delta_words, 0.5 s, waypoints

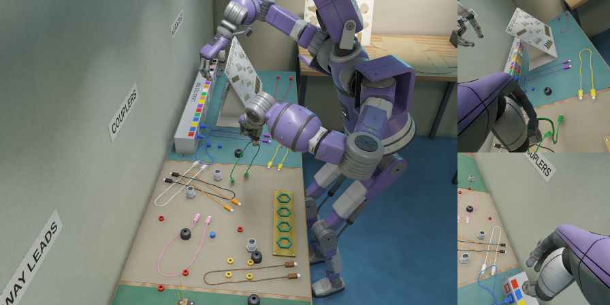R -58 633 1296, -1 100 0, -83 -1 -56, 22, tips 15 28 124, 24 65 126, 6 66 125, -10 40 66. L 74 746 1033, 0 100 0, 24 0 -97, 0, tips 18 -39 107, 19 -51 108, 6 -45 64, -10 -42 57. Base. Camera 966, 0 60 80, 100 1 0

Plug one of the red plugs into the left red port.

R down 1 tipaway 0 close 1t500500500i500500500m501500500r500500500 L right 29 down 150 near 115 tipaway 0 open 1t501494497i501505497m500500500r500500500 B500500500
